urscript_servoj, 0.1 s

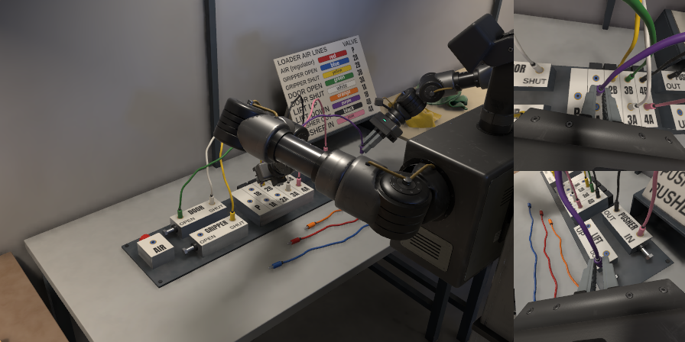R joints 92 56 -114 94 -25 23 -113, 588 -277 122, 25 70 -67, 94 -34 0, 12. L joints 100 17 -122 102 -46 -38 -22, 649 107 123, 69 -12 -72, -18 -98 -1, 12. Torso joints 728. Base. Camera -410 987 1002, 66 -53 -53, -63 -78 0
servoj([1.6074, 0.9825, -1.9938, 1.6405, -0.4309, 0.4064, -1.9803]) # right
rq_move(227) # right
servoj([1.7484, 0.2969, -2.1260, 1.7825, -0.7945, -0.6683, -0.3825]) # left
rq_move(227) # left
set_torso([0.728])
set_base([0.000, 0.000, 0.0000])

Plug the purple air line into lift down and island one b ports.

servoj([1.5860, 0.9837, -1.9886, 1.6262, -0.4064, 0.4191, -1.9893]) # right
rq_move(255) # right
servoj([1.7317, 0.2931, -2.1276, 1.7669, -0.7762, -0.6933, -0.3854]) # left
rq_move(255) # left
set_base([0.000, 0.000, -0.0005])
